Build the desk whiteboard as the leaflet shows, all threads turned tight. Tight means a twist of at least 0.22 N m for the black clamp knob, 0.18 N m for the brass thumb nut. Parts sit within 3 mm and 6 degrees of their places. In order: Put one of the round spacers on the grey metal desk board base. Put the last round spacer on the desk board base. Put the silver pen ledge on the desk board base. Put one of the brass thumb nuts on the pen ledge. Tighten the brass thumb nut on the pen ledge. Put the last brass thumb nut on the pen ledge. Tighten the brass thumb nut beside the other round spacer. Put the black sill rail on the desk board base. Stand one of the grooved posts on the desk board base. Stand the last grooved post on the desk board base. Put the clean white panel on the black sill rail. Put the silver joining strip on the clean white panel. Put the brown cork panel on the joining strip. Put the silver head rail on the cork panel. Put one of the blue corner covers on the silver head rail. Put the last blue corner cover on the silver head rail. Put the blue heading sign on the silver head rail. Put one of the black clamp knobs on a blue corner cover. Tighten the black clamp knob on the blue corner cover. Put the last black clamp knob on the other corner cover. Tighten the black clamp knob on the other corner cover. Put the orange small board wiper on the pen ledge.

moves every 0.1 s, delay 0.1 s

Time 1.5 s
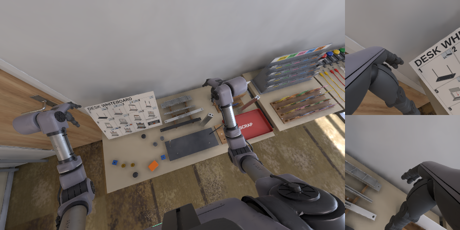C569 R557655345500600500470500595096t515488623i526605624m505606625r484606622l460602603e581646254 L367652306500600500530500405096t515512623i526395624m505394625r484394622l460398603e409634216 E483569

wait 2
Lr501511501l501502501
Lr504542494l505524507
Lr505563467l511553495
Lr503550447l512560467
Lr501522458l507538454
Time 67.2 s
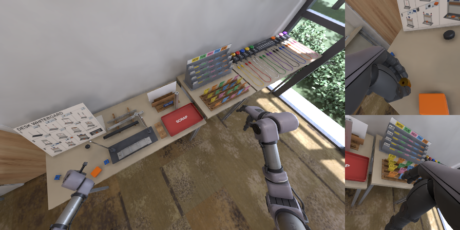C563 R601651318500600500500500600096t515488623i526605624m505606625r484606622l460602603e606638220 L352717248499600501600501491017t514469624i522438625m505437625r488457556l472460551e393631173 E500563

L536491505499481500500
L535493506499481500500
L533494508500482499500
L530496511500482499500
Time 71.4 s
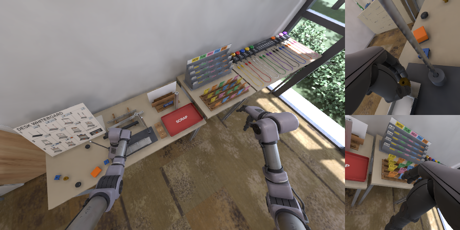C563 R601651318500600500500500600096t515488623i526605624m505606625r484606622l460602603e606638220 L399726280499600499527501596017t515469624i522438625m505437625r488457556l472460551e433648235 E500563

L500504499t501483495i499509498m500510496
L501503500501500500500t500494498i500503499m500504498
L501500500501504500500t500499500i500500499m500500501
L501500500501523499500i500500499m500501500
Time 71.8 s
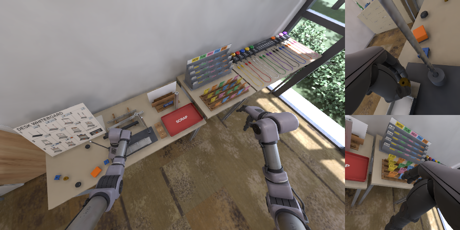C563 R601651318500600500500500600096t515488623i526605624m505606625r484606622l460602603e606638220 L399727280499600499527501596018t515470624i522438625m505437625r488457556l472460551e433648235 E500563

L501501501500543499500i500501500m500501500
L501501500500552500500
L501500500501553501500
L500500500501554501500t500497499m500502499
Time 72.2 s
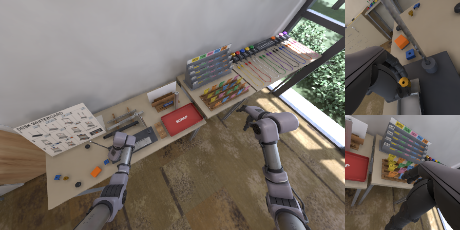C563 R601651318500600500500500600096t515488623i526605624m505606625r484606622l460602603e606638220 L399727280501600500573500569020t515471625i522436625m505436625r488457556l472460551e438653223 E500563

L500501500500555500500i500503500
L500501500500554500500t500496499m500502499
L500500500501554500500i500503499m500502499
L500500499501554500500t500495498m500502499
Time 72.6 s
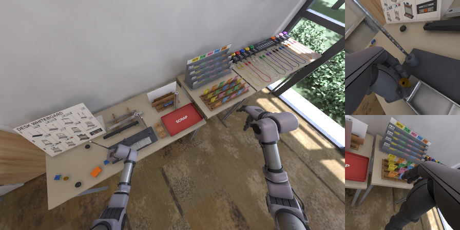C563 R601651318500600500500500600096t515488623i526605624m505606625r484606622l460602603e606638220 L399727280500600499600500494020t515472625i522437626m505436625r488457556l472460551e439655201 E500563

L500500499501553500500t500494498m500503499
L500500499501554499500t500495499i500502500m500501500r501503510l501502508
L499500499501550499500r500503507l501503506
L498499500501532500500t500498500i500501500r500500501l500500501
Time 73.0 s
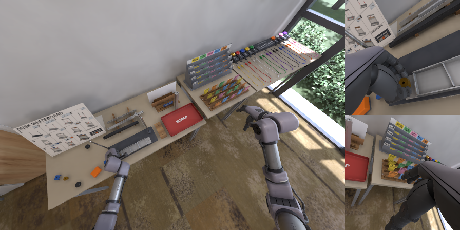C563 R601651318500600500500500600096t515488623i526605624m505606625r484606622l460602603e606638221 L400727280500600499564499423020t516471624i522437625m505436625r488458558l473461552e429652185 E500563

L499499500501510500500t499500500i500500499m500500499r500497493l499498495
L499500500500483499500t499500500i500499500m500499500l499498495
L499500500500461499500t499501500i500499500m500498500
L500501501500450500500i500499500
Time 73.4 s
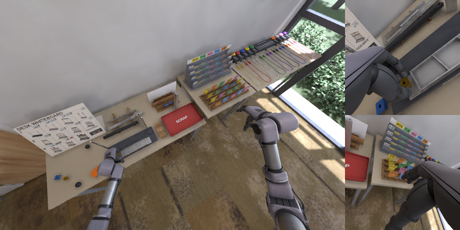C563 R601651318500600500500500600096t515488623i526605624m505606625r484606622l460602603e606638220 L399727279500600500550500414022t516473625i522436625m505436624r488457556l472460552e426651183 E500563

L500500501500446501500t500503499i500497499m500497500
L499500501500444501500t500504500i500496500m500497500
L500500501500446500500t500502500i500496500m500497500r500501502l500501502
L500500500500446500500t500501500i500497500m500498500r500501505l500501504
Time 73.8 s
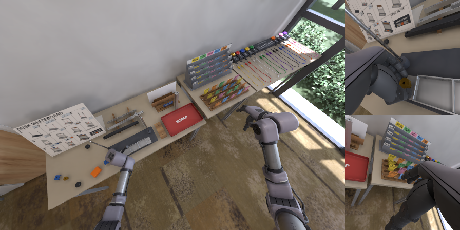C563 R601651318500600500500500600096t515488623i526605624m505606625r484606622l460602603e606638220 L399727280500600500597500474027t515475624i522433625m505433625r488457556l472460551e437655196 E500563

L500500500499445500500t500497500i500501500m500500501r500503510l501502508
L500500501499446500500t500494500i500504500m500504501
L500499501499446500500
L500500500499445500500t500495500i500504500m500505500
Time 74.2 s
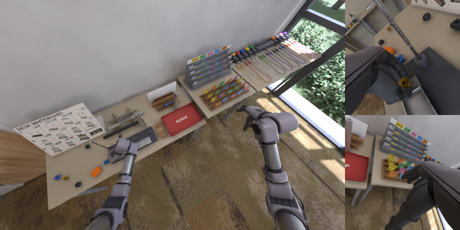C563 R601651318500600500500500600096t515488623i526605624m505606625r484606622l460602603e606638220 L399727280500600501585499552026t515474624i522433625m505432626r489460565l473463558e439654217 E500563

L499500500499447499500t500496499i500502500m500503499
L500499500499465499500t501488496i500505498m500506497r500500498l500499498
L500499500499487499500t502483494i499507498m500509496r500500497l500500497
L500500499499515499500t502485495
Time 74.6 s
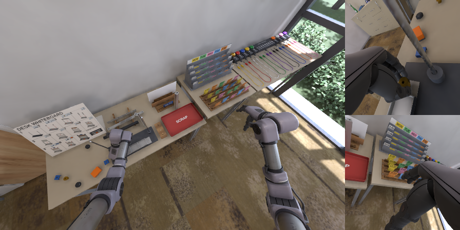C563 R601651318500600500500500600096t515488623i526605624m505606625r484606622l460602603e606638220 L399727280499600501529500596019t515469624i522436625m505435625r489460565l473462558e433649234 E500563

L500500500499539499500t502484495i499508498m500509496r500500497l500500498
L500500500500550500500r500500497l500500498
L500499499500553500500l500500498
L500499499500555500500t500485495i500507498m500508497r500500497l500500498
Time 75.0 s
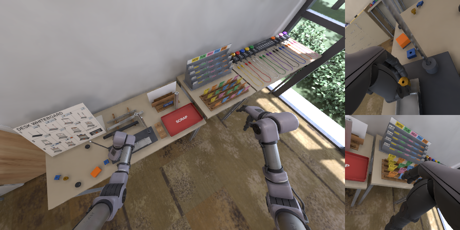C563 R601651318500600500500500600096t515488623i526605624m505606625r484606622l460602603e606638220 L399727280500600500569500572018t516469624i522436625m505436625r489460561l473462556e438653224 E500563

L499500500501554501500
L499499500501555501500i500506498m500507497r500499497l500499498
L499499500501555500500
L499499500501555500500t501486496r500499498l500499498
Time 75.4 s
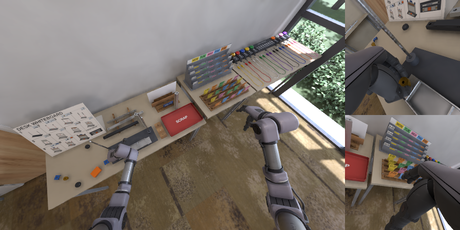C563 R601651318500600500500500600096t515488623i526605624m505606625r484606622l460602603e606638221 L399727280500600499599500487018t515469624i522437625m505436625r488459558l473462553e438655197 E500563

L498499500501554500500r500499499
L498499500501553500500t501485495r500499499l500499499
L498499500501552500500t500486496i500505499m500506498r500499499
L498499501501537500500t500494498i500502499m500502499
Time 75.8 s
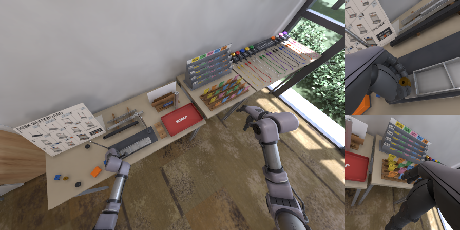C563 R601651318500600500500500600096t515488623i526605624m505606625r484606622l460602603e606638221 L400727279500600499560500420018t516469624i522437625m505437625r488458556l472461551e426651184 E500563

Lt499500500i500500499m500499500r500501501l500501500
L499499502500488499500t499501500i500499500r500501501
L499499501500464499500m500499500
L499500501501452500500t500500499i500499500m500498500
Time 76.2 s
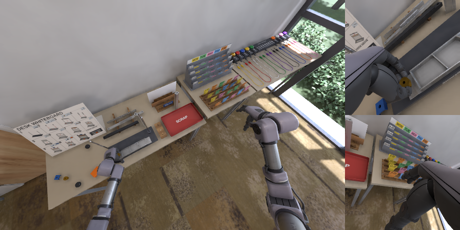C563 R601651318500600500500500600096t515488623i526605624m505606625r484606622l460602603e606638221 L399727279500600499548500412021t516472624i522436624m505436625r488459557l473461551e425651183 E500563

L500500501501448500500t501501500i500498500m500497500
L500500502500445500500t501502500i500497500m500496500
L500500502500444501500t500503500
L500499501499444501500t500502500i500499500
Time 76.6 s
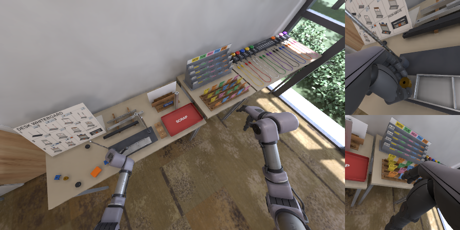C563 R601651318500600500500500600096t515488623i526605624m505606625r484606622l460602603e606638220 L399727279501600500595499469025t516474624i522433625m505433625r488459557l473462551e437655195 E500563

L500500500499445500500t499500500i500498500r500501505l500501505
L500500500499445500500t499496501i500502501m500503501r500501510l500501508
L500500500499445500500m500504501
L500499500499445499500t500495500i500504500m500505500
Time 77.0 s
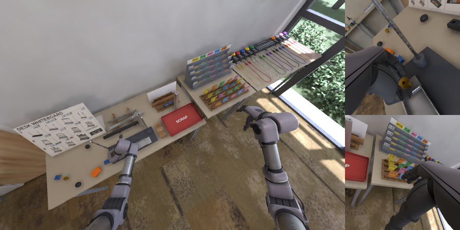C563 R601651318500600500500500600096t515488623i526605624m505606625r484606622l460602603e606638220 L399727280500600501587500549028t515474624i522432625m505432625r489460562l473463556e440654216 E500563

L499499500499446499500i500501499m500502499r500500501
L499499500499460500500t501492498i500503499m500503498r500500499l500500499
L500499500499482499500t501487496i500506499m500506498r500500497l500500497
Lt502482494i499509498m500510496
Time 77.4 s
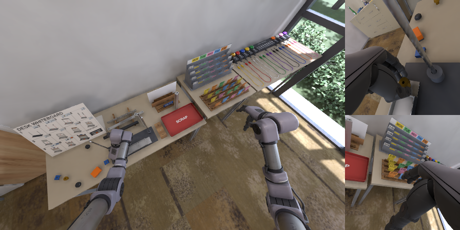C563 R601651318500600500500500600096t515488623i526605624m505606625r484606622l460602603e606638220 L399727280499600500531500595021t515471625i522435625m505435625r489460566l473462559e434649233 E500563

Lt501487496i500506498m500507497r500500497l500500498
Lt501486496i500506498m500508497r500500497l500500498
L501501499500514500500t501485495l500500498
L501501500500536500500t501484495i499507498r500500497l500500498
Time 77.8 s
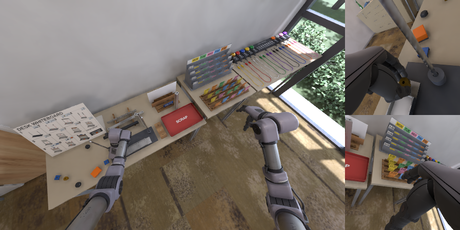C563 R601651318500600500500500600096t515488623i526605624m505606625r484606622l460602603e606638220 L399727280500600500527500596018t515469624i522436625m505436625r489460562l473462556e433649234 E500563

L502501499500551500500t501487496i500505499m500507497l500499498
L501500499500554500500t501486496i500506499m500508497r500499497l500499498
L501500499500554500500t501485495r500499497l500499498
L500501499500555500500
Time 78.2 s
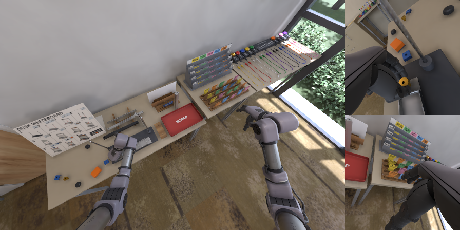C563 R601651318500600500500500600096t515488623i526605624m505606625r484606622l460602603e606638220 L399727280500600500580500559018t516469624i522436625m505436625r488459559l473462553e439654220 E500563

L500500499500555500500t500486496r500499498l500499499
L500500499501555500500
L499500499501554500500t500488497i500505499m500506498r500499499l500499499
L499500499501555500500i500504499l500499499
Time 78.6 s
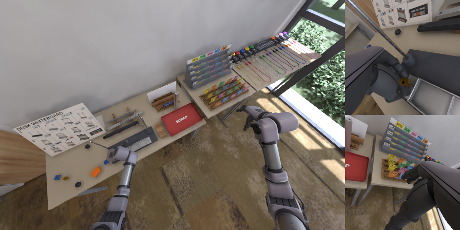C563 R601651318500600500500500600096t515488623i526605624m505606625r484606622l460602603e606638220 L399727280500600499598500482018t516469624i522437625m505436625r488458556l472461552e439655198 E500563

L499500499500554500500t500488497r500499500
L499500499500553500500t499489497i500503499m500504499
L498500500501541500500t500495498i500501499m500502499
L498500500501519499500t500499500i500501500m500501500r500501500
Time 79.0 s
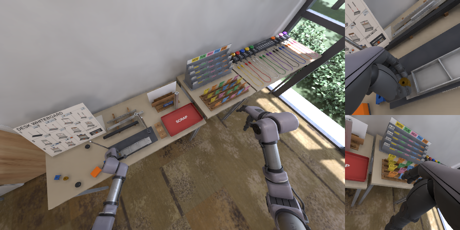C563 R601651318500600500500500600096t515488623i526605624m505606625r484606622l460602603e606638221 L400727280499600499555499416018t515470624i522437625m505436625r488457556l472460551e427652184 E500563

L498500501501493499500t500501500i500499500m500499500
L499500500501469500500
L500500500500454500500i500499500m500498500
L500500501500447500500t499500500i500499500m500498500
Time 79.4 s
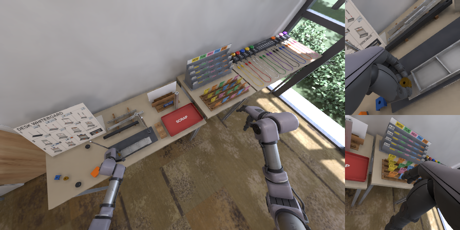C563 R601651318500600500500500600096t515488623i526605624m505606625r484606622l460602603e606638220 L399727279500600500559500419022t516473625i522436625m505436625r488458556l472460551e428652184 E500563

L500500502500446500500t500504500i500495500m500495500l500501501
L500500501500445501500t500505500i501495500r500501505l500501504
L500500501499446501500t500503500l500501504
L500500501499447500500r500501505l500501505
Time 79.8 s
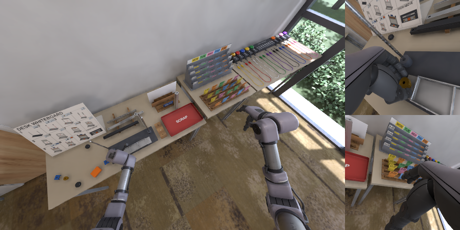C563 R601651318500600500500500600096t515488623i526605624m505606625r484606622l460602603e606638220 L399727280500600501599500487029t515475625i522431625m505431625r488458557l472461552e439655199 E500563

L500499500499446500500t500494500i500503500m500503500r500501507l500502506
L500499500499446500500t500493500i500504500m500505500
L499500501499446500500i500504500
L499500501499446499500i500504500m500504500r500500501
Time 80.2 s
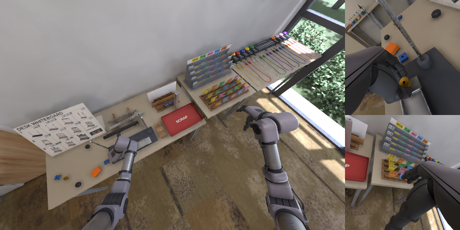C563 R601651318500600500500500600096t515488623i526605624m505606625r484606622l460602603e606638220 L399727280500600501577500563024t515472625i522432625m505433625r489460565l473463559e439654220 E500563

L499499500499457499500t500496499i500501500m500501500
L500499499499478499500t501489497i500504499m500505498r500500497l500500498
L501500500500504499500t502482494i500507498m500508496
L501500499500531499500t502487496i500505498m500506497r500500497l500500497
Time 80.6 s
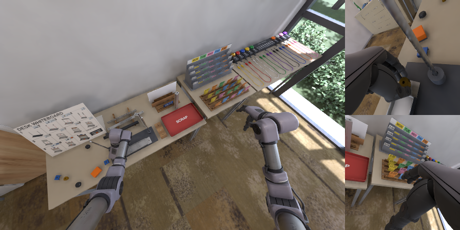C563 R601651318500600500500500600096t515488623i526605624m505606625r484606622l460602603e606638220 L399727280500600500530500596019t515469624i522435625m505435625r489460565l473463559e434649233 E500563

L500500499500548500500t501487496i499506498m500507497r500500497
L500500499500552500500t501485495i499507498m500508497r500500497l500500498
L500500499500554500500t501482494i499508498m500509497r500500497l500500498
L499500500500555501500i499509498r500500497l500500498
